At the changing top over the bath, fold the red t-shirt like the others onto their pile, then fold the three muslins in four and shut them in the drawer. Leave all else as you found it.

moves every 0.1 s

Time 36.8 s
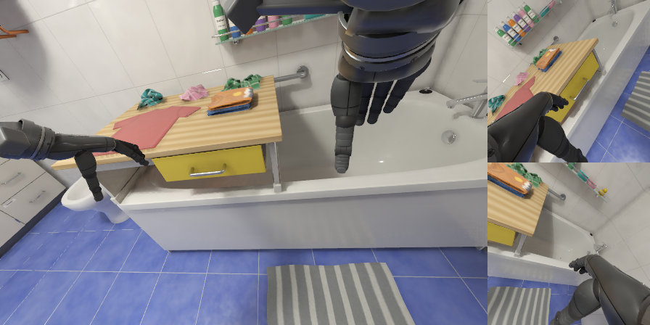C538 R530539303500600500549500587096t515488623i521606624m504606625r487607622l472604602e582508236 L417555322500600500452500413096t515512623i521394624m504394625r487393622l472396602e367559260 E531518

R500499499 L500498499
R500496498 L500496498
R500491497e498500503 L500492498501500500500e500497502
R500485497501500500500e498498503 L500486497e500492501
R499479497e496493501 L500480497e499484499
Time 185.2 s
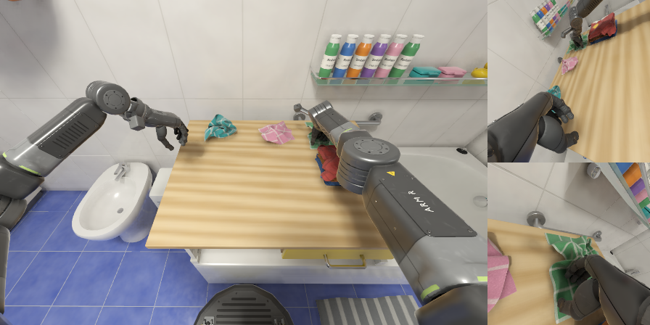C548 R583633405501600501569499573039t515520624i521575625m504574626r487575621l472577610e564568309 L444598359500600500424500435024t515472625i521434625m504434625r488433621l472431609e385569282 E500545

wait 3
Rt501498500
R501504498
R501501498e507501500
R501498498e515498499
R501495498e516496499
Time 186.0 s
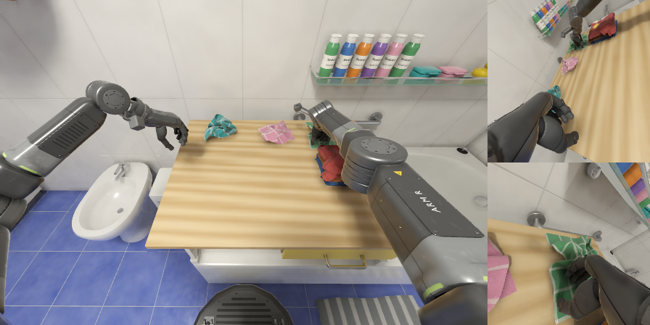C548 R583633405501600501569499572040t515519624i521575625m504574626r487575621l472577610e566567309 L444598359500600500424500435024t515472625i521434625m504434625r488433621l472431609e385569281 E500545

R500493498e514494499
R497493495e518494498
R495496490t499501500
R495498489499500501500
R497501490
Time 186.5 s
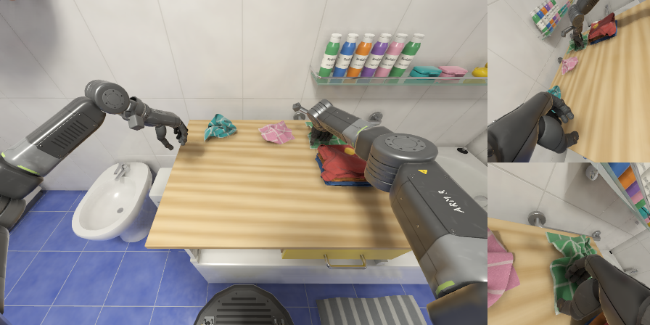C548 R581631402501600501569499572040t515519624i521575625m504574626r487575621l472577610e577564307 L444598359500600500424500435024t515472625i521434625m504434625r488433621l472431609e385569281 E500545

R498502494
R499504497
hold
R500501499
hold
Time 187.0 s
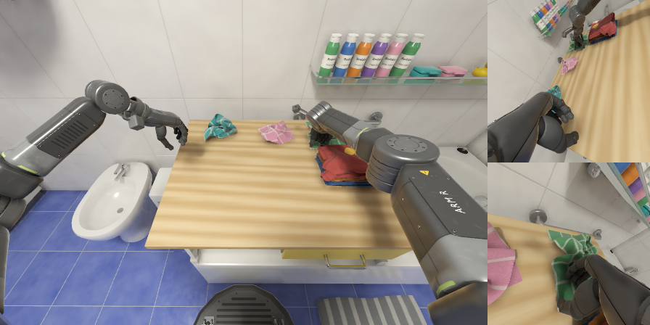C548 R581632401500600500569500572040t515520624i521575625m504574626r487575621l472577610e578565307 L444598359500600500424500435024t515472625i521434625m504434625r488433621l472431609e385569281 E500545

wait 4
R500499499
hold
hold
hold
R500501499
R500502499
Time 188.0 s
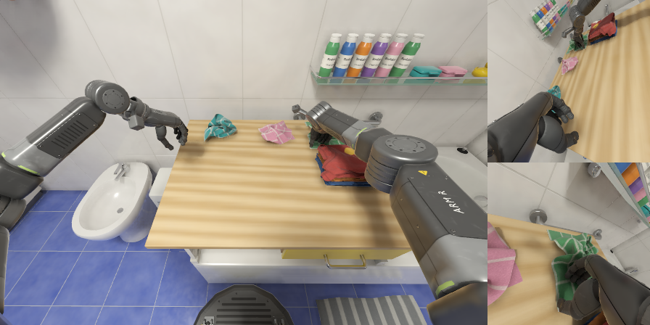C548 R580633402500600500569500572040t515519624i521575625m504574625r487575621l472577610e577565307 L444598359500600500424500435024t515472625i521434625m504434625r488433621l472431609e385569281 E500545

R500504498
Rt501500500
hold
R500505499m501501500
hold
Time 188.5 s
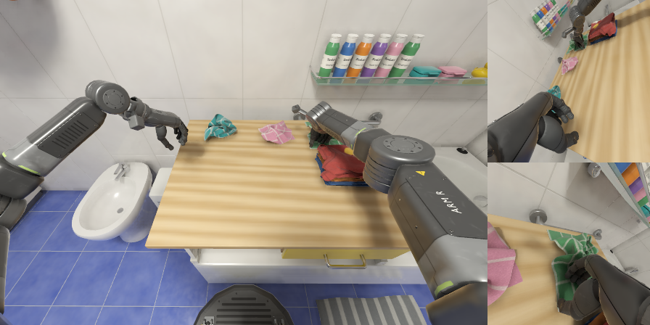C548 R581633402500600500569499572040t514519624i521575625m504574625r487575621l472577610e576565308 L444598359500600500424500435024t515472625i521434625m504434625r488433621l472431609e385569282 E500545

R500504498
hold
Rt502500500i500499500
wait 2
Rt501504500i500495500m500496500r500495500l500496500
hold
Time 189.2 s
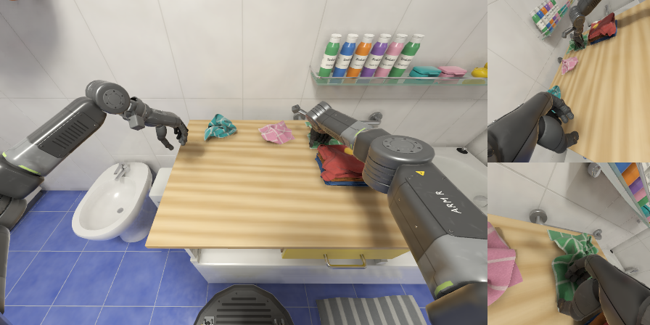C548 R581633402500600500569499572039t514519624i521574625m505574625r487574621l472576610e576565308 L444598359500600500424500435024t515472625i521434625m504434625r488433621l472431609e385569282 E500545

Ri500495500m499495500r500495500
Rt500504500i500494500m499495500r500495500l500496500
Rm500495500r500495500l500496500
R501504498t500504500i500494500m500495500r500495500l500495500
Rt501504500i500494500m500495500r500495500l500494500
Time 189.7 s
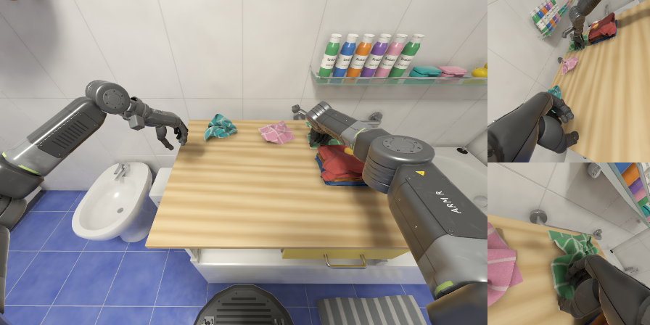C548 R580633402500600501569499572030t514523624i521569626m504567625r487567621l472570610e576565307 L444598359500600500424500435024t515472625i521434625m504434625r488433621l472431609e385569282 E500545

Rt501505500i500494500m500495500r500495500l500494500
Ri500493499m500495500r500495500l501494500
Rt500505500i500493499m500495500r500495500l501494500
Rt500505500i500493500m500495500r500495500l500494500
Rt500505500m500495500r500495500l500494500
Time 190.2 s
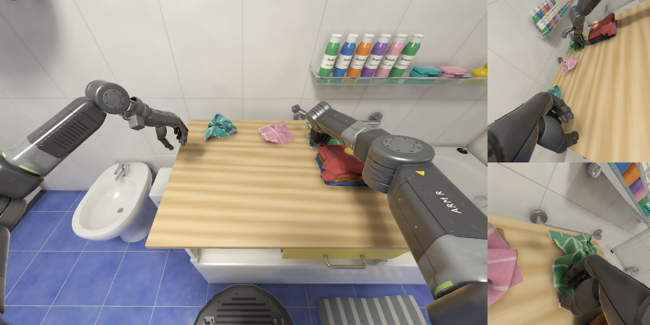C548 R580633402500600500569500573016t515528624i521559625m504559625r487558622l473560610e576565308 L444598359500600500424500435024t515472625i521434625m504434625r488433621l472431609e385569282 E500545

Rt500506500i500495500m500495500r500495500l500494499
Rt500506500i500493500m500495500r500495500l500494499
Rt500506500m500495500r500495500l500494500
Rt501507500i500493499m500495500r500495500l500495500
Rt501507500i500493498m500494500r500495500
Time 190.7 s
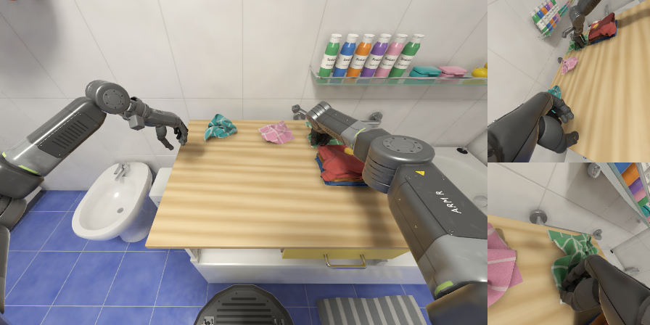C548 R580633402500600501569499572002t514534625i521552626m504551626r487551622l472551609e576565308 L444598359500600500424500435024t515472625i521434625m504434625r488433621l472431609e385569282 E500545

R501504498t501507500r500496500
Rt501508499
Rt501509499
Rt501510499
hold
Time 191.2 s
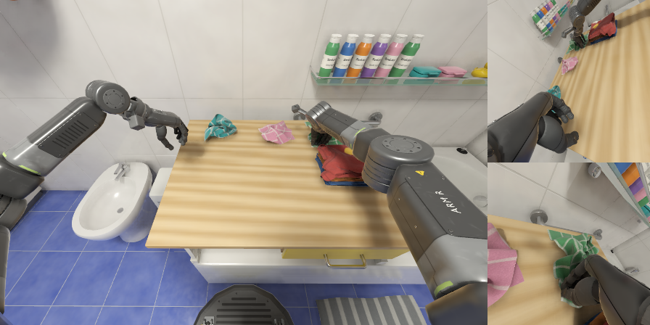C548 R580632402500600500569500573000t514538626i521549625m504548626r487547622l472550609e576565308 L444598359500600500424500435024t515472625i521434625m504434625r488433621l472431609e385569282 E500545

R503504498t502518493i499493497m501495497
Rt505535484i498483492m501491495
Rt507545474i497476487m501488493
hold
hold
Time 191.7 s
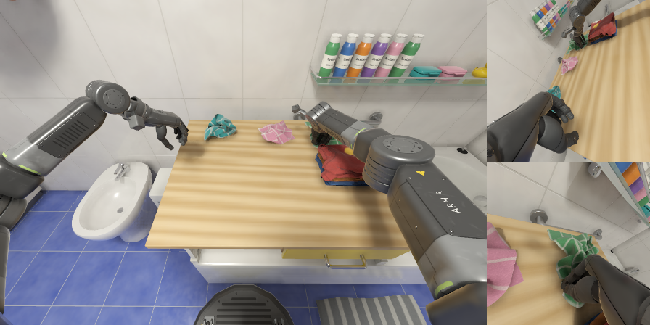C548 R580633402500600500569500572000t513547624i521549625m504547625r487547622l472550609e576565307 L444598359500600500424500435024t515472625i521434625m504434625r488433621l472431609e385569282 E500545

Rt507538477
hold
R501504499
hold
hold
R501504498
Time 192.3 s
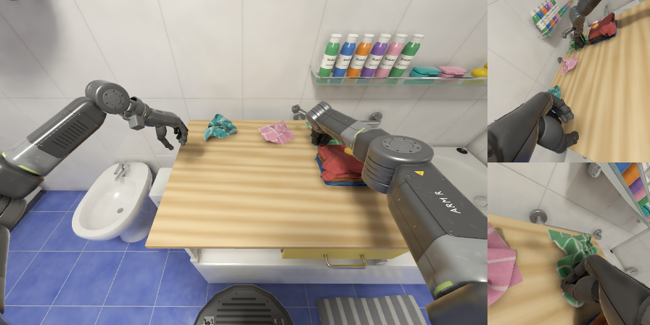C548 R581633402500600500569499572000t514547624i522549625m505546625r487547622l472550609e576566308 L444598359500600500424500435024t515472625i521434625m504434625r488433621l472431609e385569282 E500545

hold
hold
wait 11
R501501498
R501499498
R501495498
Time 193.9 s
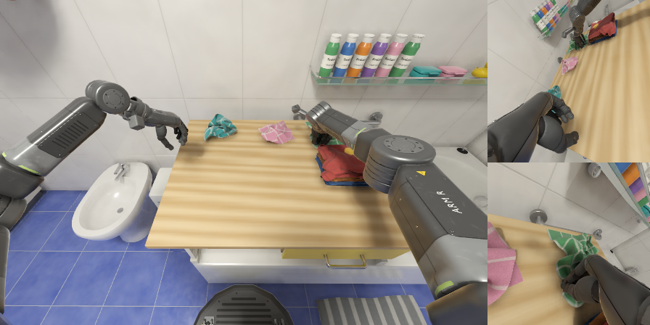C548 R580633402500600500569500573000t514547624i522549625m505547625r487547622l472550609e577565307 L444598359500600500424500435024t515472625i521434625m504434625r488433621l472431609e385569281 E500545

R501491498
R501487499
R500487499l500499500
R500488498
R501489498
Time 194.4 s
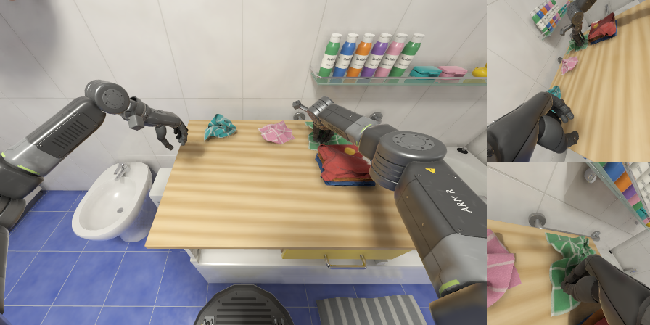C548 R580628402500600500569500573000t514547624i522549625m505547625r487547622l472549609e579562307 L444598359500600500424500435024t515472625i521434625m504434625r488433621l472431609e385569281 E500545

R501490499t501496501i499501500m499503500r500504500l501504500
R500492499
hold
Rt501502498i500496499
Rt501505497i500495498
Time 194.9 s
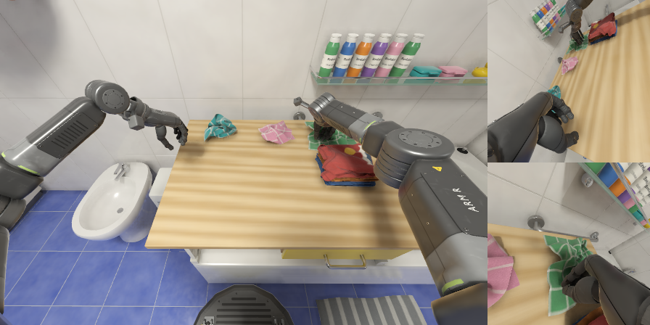C548 R580625401500600500569500572000t514544624i521553626m504549625r487551622l473553609e580561307 L444598359500600500424500435024t515472625i521434625m504434625r488433621l472431609e385569281 E500545

Rt501503498i500496499
Rt500500499i500498499m499501500
hold
Rm499502500
Ri500501500
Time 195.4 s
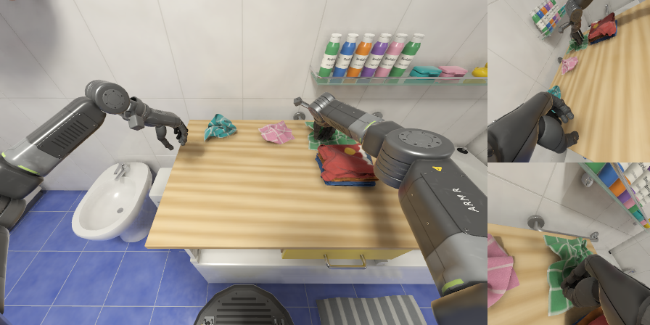C548 R580625401500600500569500572000t513542624i522549625m503550625r487551622l473553609e580561307 L444598359500600500424500435024t515472625i521434625m504434625r488433621l472431609e385569281 E500545

hold
Rt501504499i500502500m501499500
hold
hold
Rt501503499
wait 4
Ri501502501
hold
hold
Ri500501500
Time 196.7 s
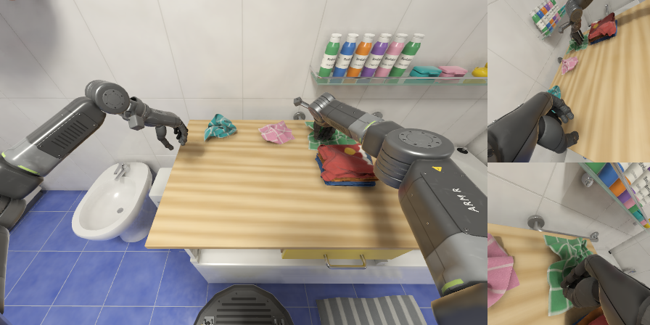C548 R580625401500600500569500572000t513542623i523551626m504551625r487551622l473553609e580561307 L444598359500600500424500435024t515472625i521434625m504434625r488433621l472431609e385569281 E500545

hold
hold
Ri500501500m500498499
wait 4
Rt501500499i501505501m500501500r500502500l499502501
R501499498500501500500t500489501i502514503m500509501r500512501l497512502
R501499497500502500500t500475501i501529503m499521502r500525501l499519502
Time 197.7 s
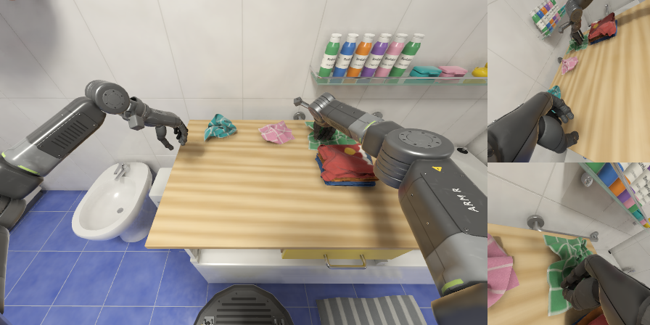C548 R581625401500600500570500572002t513537624i523553627m503555626r487557622l471559611e580561307 L444598359500600500424500435024t515472625i521434625m504434625r488433621l472431609e385569281 E500545

R501500497500502500500t501471500i501530501m500529501r500527500l499523500
R501500497501502500500m501521499l502518498
R501501497501503500500t501490499i499510497l501511498
R501502497500503500500i499505498l501506499
R501502498500503500500t501500501m500501500
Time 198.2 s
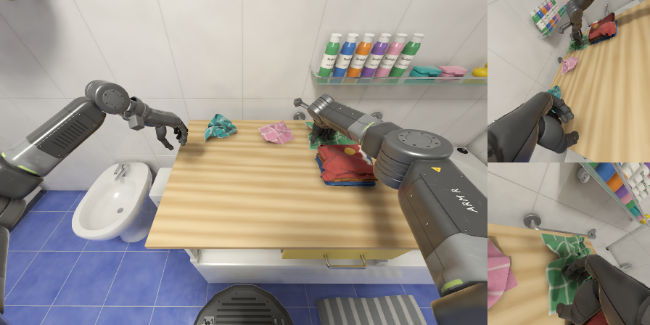C548 R581626401501600500573499569053t514512624i522580626m504580625r487581622l472582609e580561307 L444598359500600500424500435024t515472625i521434625m504434625r488433621l472431609e385569281 E500545

R500503498i499501499
R500503498500501500500
R500505498t501501500i499499499
R500506499
R500507499
